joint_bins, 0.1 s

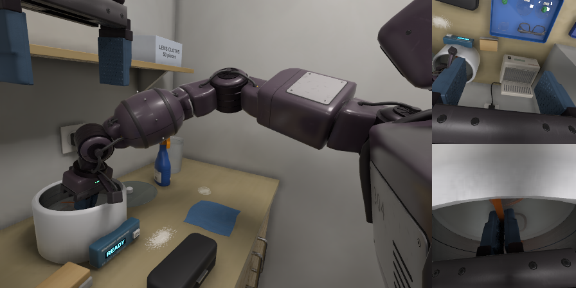R joints 111 39 -105 76 -86 58 -119, 766 -70 91, 26 -1 -97, 0 100 -1, 6. L joints 127 67 -74 110 -58 98 -105, 520 120 410, 0 0 -100, 0 100 0, 94. Torso joints 190. Camera 294 287 415, 36 -90 -26, -92 -39 9

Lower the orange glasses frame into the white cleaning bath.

128 128 128 127 129 129 128 60 128 128 128 128 128 128 128 255 128
